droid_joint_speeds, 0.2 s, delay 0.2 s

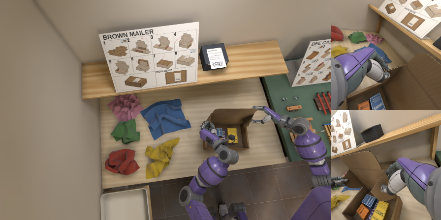R joints 68 39 -26 89 80 -55 33, 615 -128 190, -4 81 -59, 100 5 0, 24, tips 15 32 122, 21 70 124, 4 73 124, -13 73 122. L joints 63 15 -36 113 -13 -97 120, 611 101 189, 71 -36 -60, -36 -92 13, 0, tips 15 -39 123, 21 -53 124, 4 -53 125, -12 -53 122. Torso joints 391. Base. Camera 375 358 1216, 32 -3 -95, -13 -99 -1

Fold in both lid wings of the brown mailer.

[-0.01, -0.04, -0.05, 0.12, -0.29, 0.07, 0.32, 0.91, 0.001, 0.009, -0.001, 0.004, -0.009, -0.001, 0.000, 0.000, 0.000, 0.000, 0.000, 0.000, 0.00, 0.00, 0.00, 0.00, 0.00, 0.00, 0.00, 1.00, 0.000, 0.000, 0.000, 0.000, 0.000, 0.000, 0.000, 0.000, 0.000, 0.000, 0.000, 0.000, 0.000, 0.000, 0.000, 0.00]
